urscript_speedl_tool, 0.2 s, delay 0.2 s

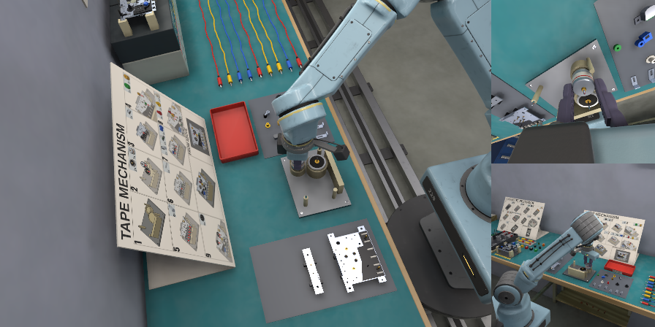R 36 726 429, 0 100 0, 14 0 99, 29. Camera 791, -10 85 51, 99 12 0

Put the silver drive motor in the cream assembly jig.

speedl(in_tool([0.004, 0.001, 0.023, 0.03, -0.04, -0.01]), a=5)
rq_move(185)
